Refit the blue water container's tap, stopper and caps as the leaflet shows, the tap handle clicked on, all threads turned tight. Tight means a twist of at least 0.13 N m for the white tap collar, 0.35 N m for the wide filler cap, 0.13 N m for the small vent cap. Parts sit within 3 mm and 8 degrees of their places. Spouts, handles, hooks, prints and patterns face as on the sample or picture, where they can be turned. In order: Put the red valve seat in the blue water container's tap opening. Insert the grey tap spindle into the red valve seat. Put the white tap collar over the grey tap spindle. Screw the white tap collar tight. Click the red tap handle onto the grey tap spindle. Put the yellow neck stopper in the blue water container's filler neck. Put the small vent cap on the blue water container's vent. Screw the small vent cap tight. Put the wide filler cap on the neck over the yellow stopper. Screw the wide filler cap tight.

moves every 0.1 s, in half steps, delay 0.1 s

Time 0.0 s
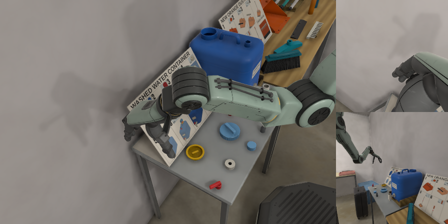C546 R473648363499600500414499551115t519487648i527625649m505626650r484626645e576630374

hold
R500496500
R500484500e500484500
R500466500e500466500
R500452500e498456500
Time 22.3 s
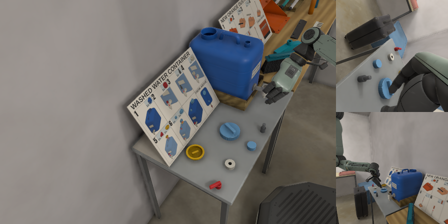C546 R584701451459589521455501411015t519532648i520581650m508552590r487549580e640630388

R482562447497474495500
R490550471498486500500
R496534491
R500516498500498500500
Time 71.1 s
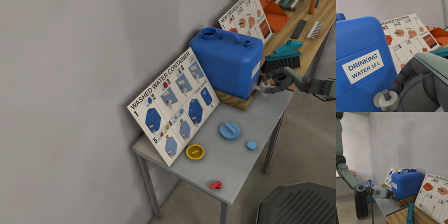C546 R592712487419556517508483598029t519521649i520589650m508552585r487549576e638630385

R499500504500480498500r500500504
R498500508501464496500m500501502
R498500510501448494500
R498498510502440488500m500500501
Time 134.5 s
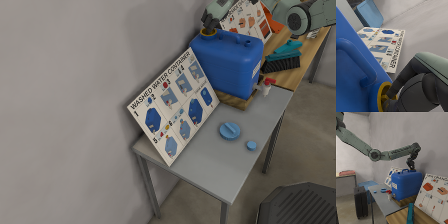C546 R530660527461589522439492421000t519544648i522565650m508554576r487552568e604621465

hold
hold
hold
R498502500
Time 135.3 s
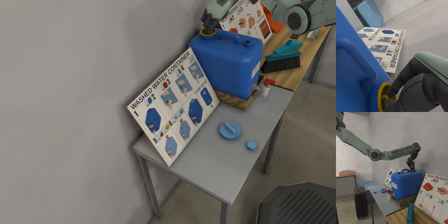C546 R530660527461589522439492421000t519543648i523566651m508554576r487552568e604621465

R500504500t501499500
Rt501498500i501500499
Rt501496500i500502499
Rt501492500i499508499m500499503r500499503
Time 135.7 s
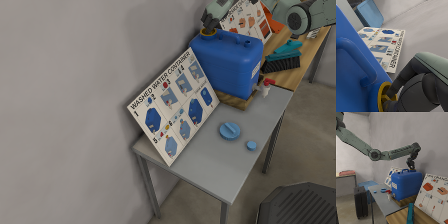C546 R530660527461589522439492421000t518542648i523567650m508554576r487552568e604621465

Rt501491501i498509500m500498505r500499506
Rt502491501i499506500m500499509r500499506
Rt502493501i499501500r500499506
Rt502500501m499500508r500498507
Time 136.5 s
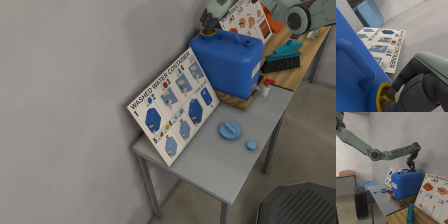C546 R530659527461589522439493421000t520544646i522567648m508552586r487549576e604621465

R497452467506510501500t500484503i498517503m500500502r500499502
R496464452508514500500t499475503i497526503m500500503r500499504
R495482444510518500500t499479502i498521502
R497498436510520500500i499511500m500500502
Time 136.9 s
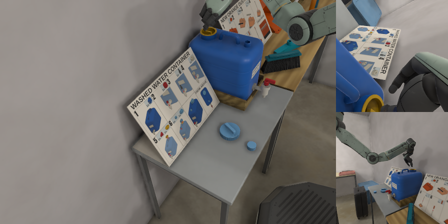C546 R529650520463588530433496426021t520528649i520585650m508552588r487548579e605627459

R498510430512520500500t500495500
R499516424512522500500
R501524415515524499500
R503532407517526497500
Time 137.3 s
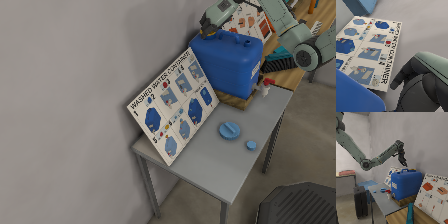C546 R529652504469585544421503439032t519521649i520591650m508552589r487548579e608641442

R504540401517528497500
R505546397517530497500
R509550400515530497500
R512552402515526497500
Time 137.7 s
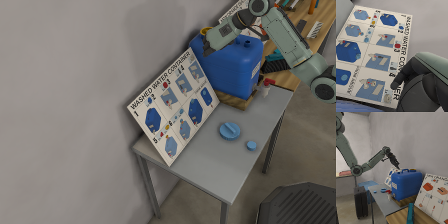C546 R531661483483578560410512459032t519520649i520592650m508552589r487548579e616654417

R511554406515524497500
R512554411513524497500
R516556413513522497500
R518556416513520497500
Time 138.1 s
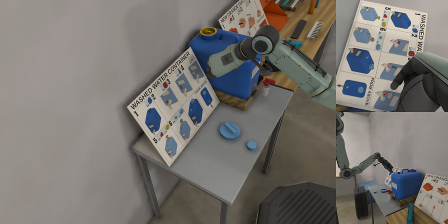C546 R535674461499571571404518481032t519520649i520592650m508552589r487548579e634659395

R521556419511518498500
R525558419510516500500
R529564418510516500500
R535566421509514504500
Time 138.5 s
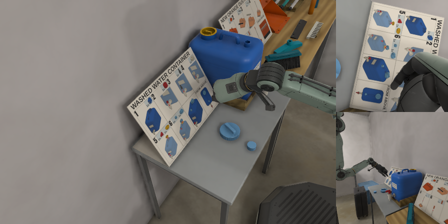C546 R540687442510564576402520496032t519520649i520592650m508552589r487548579e647659392

R542568425509510508500
R549570433508504510500
R551570439506500511500
R554570446505498513500
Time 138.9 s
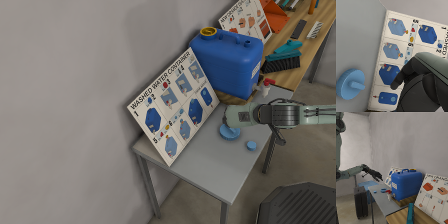C546 R549700429509560580401514501032t519520649i520592650m508552589r487548579e657658394

R553568452503498515500
R549572461501496515500
R543572470501494513500
R528558481500496508500
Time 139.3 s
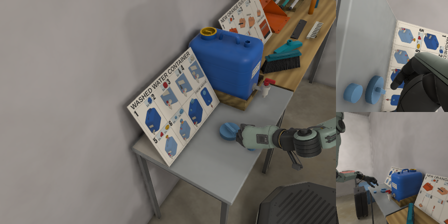C546 R560715419501557582400503499032t519520649i520592650m508552589r487548579e667655403

R512540492
R502522498
hold
hold
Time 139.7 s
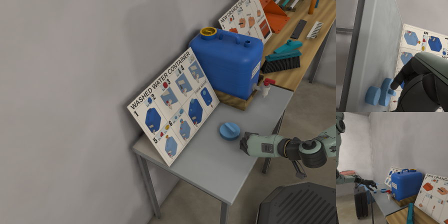C546 R562723417498557582400500497032t519520649i520592650m508552589r487548579e667654405

R500500500
hold
R500508500
R500516500
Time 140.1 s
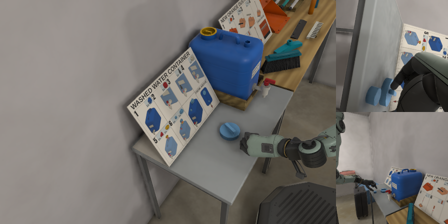C546 R562723417498558582400500497032t519520649i520592650m508552589r487548579e667654405

R500522500500502502500
R500526500t500502500
R498524500t500506500i500496500
R498520500
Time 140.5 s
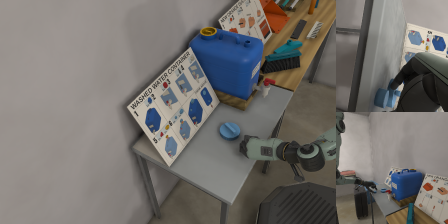C546 R563728417498558582400500498031t519521649i520591650m508552589r487548579e665655405

R500512500t500505500i500496500
R502504500t500504500i500496500
Ri500496500
Rt500504500i500496500
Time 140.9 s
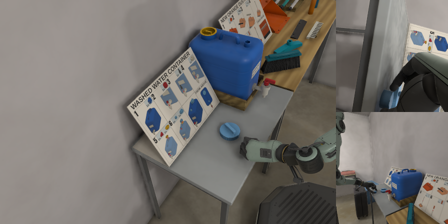C546 R562730417498558582400500498021t520528649i520585650m508552589r487548579e664655404

Rt500504500i500496500
Rt500504500i500496500
Rt500501500i500499500
Rt500504499i500496499
Rt500510498i501490498m500500497r500500497
R500490500t501515496i502485496m500500496r500500496
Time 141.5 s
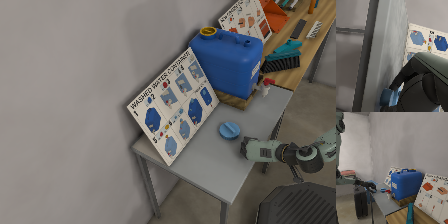C546 R562730417498558582400500498017t520531649i520583650m508552589r487548579e664655404

R500476500m500500496
R495454503501500496500t501515496i502485496m500500496r500500497
R488432508499502494500i502486497m500500496r500500497
R481422514498502489500m500500496r500500497
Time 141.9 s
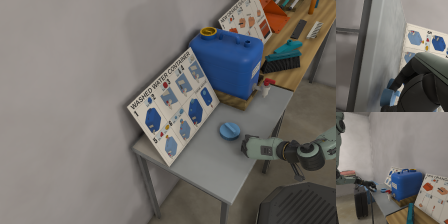C546 R562723418500558582400502498015t519533648i520581649m508552583r487548575e667654404

R475422521497504483500m500500496r500501497
R470426526496504481500m500500496r500501497
R467430530494502480500
R468430538494502480500m500501497r500501497
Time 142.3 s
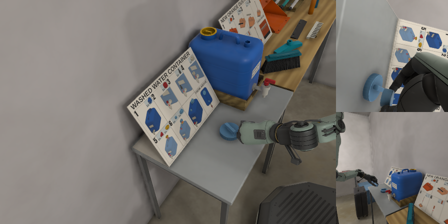C546 R557708422507560580401512500015t519533648i520582650m508552579r487549571e665655400

R469430543496500481500
R473430550496498481500
R476428556493494482500m500501499r500502499
R483428564495490485500
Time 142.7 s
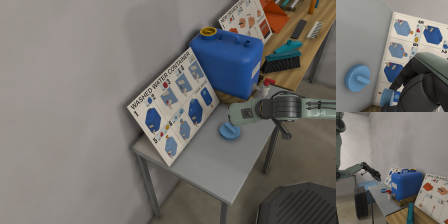C546 R551693431516562577404527499015t519533648i520582650m508553576r487550568e655658393

R490430569496486489500
R499432573497482493500
R507436573498478498500
R514444568502476502500
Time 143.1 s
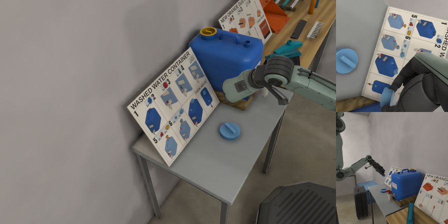C546 R549676448512564576407535485016t519533648i520582650m508554575r487552567e644659391

R518452563501476506500
R520458559501476506500
R521462557500476508500
R521466555500476508500
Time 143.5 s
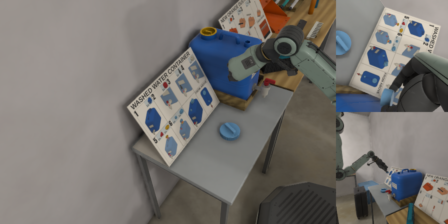C546 R552666460497565576410531470016t519533648i520582650m508554575r487552567e642659390

R522468554500476508500
R522470552500478510500
R524472554498478512500
R525474554498476510500
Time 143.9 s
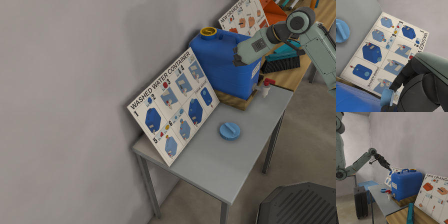C546 R556659472478564574415524453015t519533648i520582650m508554575r487552567e638659393

R527474557498474512500
R528474561495472513500
R531476568495470513500t502514497i502485496
R535480577493466515500
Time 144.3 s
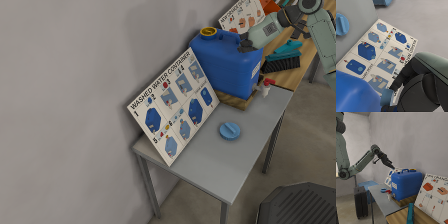C546 R561653484457563565424515436015t519533648i520582650m508554575r487552567e633658404

R537492575492466517500
R534512564493472515500
R523528546494480509500
R510532520
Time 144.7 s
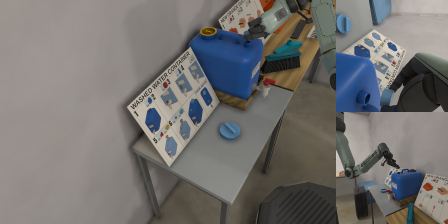C546 R568651499435559549441503419016t520533648i520581650m508554575r487552567e633654424

R501524504
R498512498
R498504498500500500500
hold
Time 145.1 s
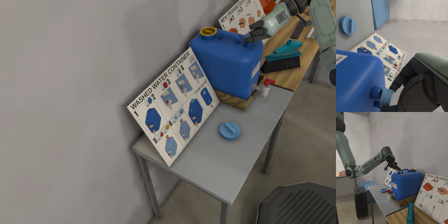C546 R569656502432558545445501417016t520533648i520581650m508554575r487552567e634654426

hold
R498506500
R496512497
R498514498
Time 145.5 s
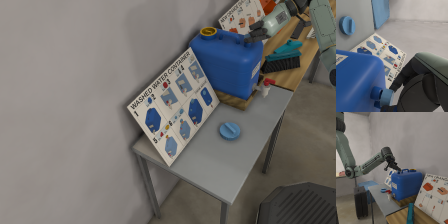C546 R569658502432558545445501416016t520533648i520581650m508554575r487552567e634654425

R500516498
R500514500
R500512500
hold
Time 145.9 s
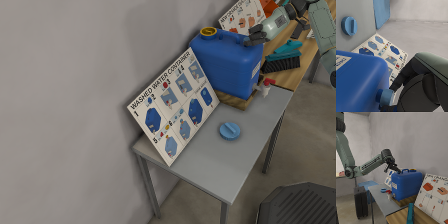C546 R569661501432558545445501417016t520533648i520581650m508554575r487552567e634654424

hold
hold
R498498500495508495500
R496496499490516488500
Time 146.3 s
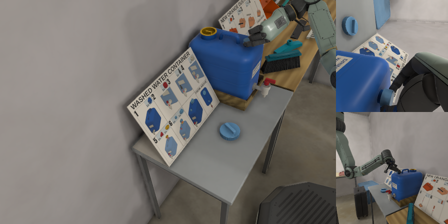C546 R569661501432558545445501417016t520533649i520581650m508554575r487552567e634654424

R494496499484526480500
R492494498479536475500
R492494498475540474500
R492496500472542478500
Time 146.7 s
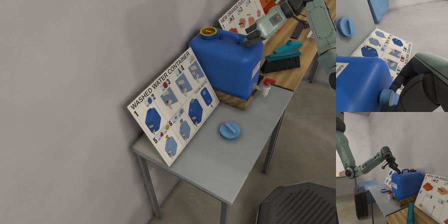C546 R569661501450572549430500429016t520533649i520581649m508554575r487552567e632654423

R494496501475548483500
R494498499482554488500
R492500498491560496500
R495500497496562499500
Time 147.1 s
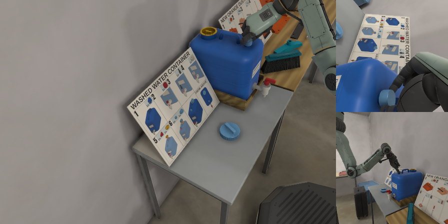C546 R568661501482586547407500464016t520532649i520581649m508554575r487552567e629655420

R494500499494560499500
R494500501490554500500
R496500501489540502500
R498500502492526500500
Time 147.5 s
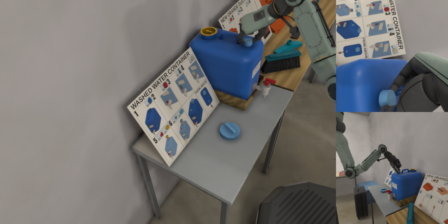C546 R568661501502589546400500503016t520532649i520581649m508554575r487552567e628656415

R500500502496512501500
hold
R500500500500500500500
hold
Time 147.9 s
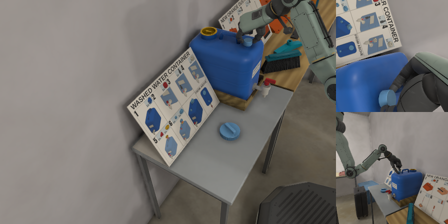C546 R568661501506591542401500515016t520532649i520581649m508554575r487552567e627656415

Rt501511497i502489498
Rt500504499i500496499
Rt500499500i500501500
hold
Ri500501500
Rt500499500
Rt500497500i500503500
Rt500493500i500506500m500499504r500498503
Rm500498508r500499506
Rt500497500i500502500m500498509r500499506
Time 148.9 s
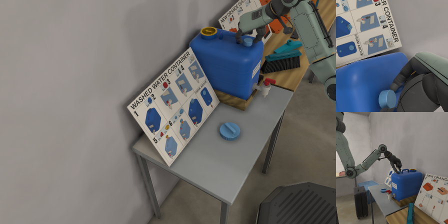C546 R568661501506591542401500515026t520525649i520588650m508553579r487550571e627656415

R500498500m500499508r500499507
R500486500m500500506r500499506
R500470500498502500500r500498505
R502452498490510500500
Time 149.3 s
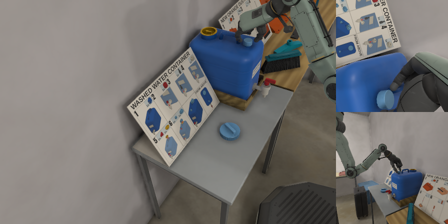C546 R568659501506591542401500515027t519524649i520588650m508552588r487549578e627656415

R507442497479518502500m500501501
R507456497471526504500
R506480499464532507500
R504498499463534513500
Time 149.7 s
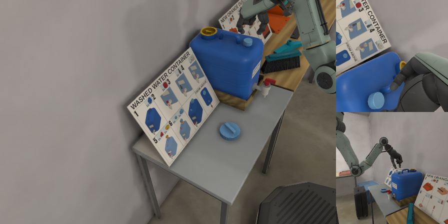C546 R569649500509597524405501530027t519524649i520588650m508553589r487548580e622653425

R502504498466534515500
R503506496468536518500
R503504495467536520500
R505502497467536520500
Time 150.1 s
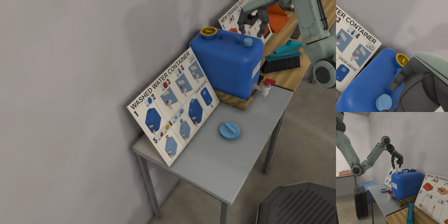C546 R570650498497600494418501557027t519524649i520588650m508553589r487548580e623651430

R504500499469534522500
R504500501470534524500
R505500505472534525500
R503502513478536528500
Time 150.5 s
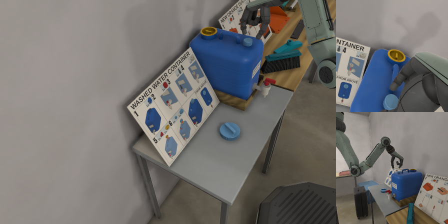C546 R569650497475593475435503576027t519524649i520588650m508553589r487548580e627652429

R502512519481536531500
R502536521488530528500
R500554518493522523500t500502500
R500552512497512514500t500505500i500496500
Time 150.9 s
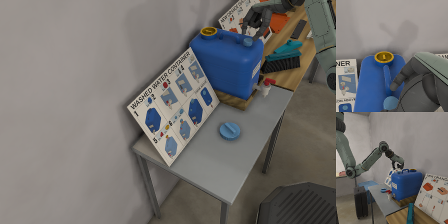C546 R569655501453584473452501588027t519524649i520588650m508553589r487548580e631654423

R499538504t500505500
R500520500t500505500
Rt500504500i500496500
Rt500504500
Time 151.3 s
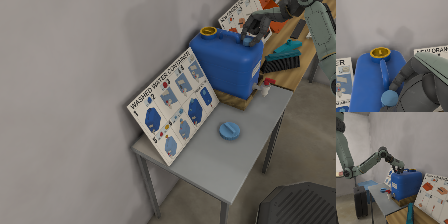C546 R569661502448582474455500589019t520530649i520585650m508553589r487548580e633656417

R500500500500502500500t500499500i500496500
R500500498500514500500t500501500i500499500
R501500496500526500500t500509498i501493499m500500499r500501498
R501500494500542500500t501518495i502485496m500499496r500500496
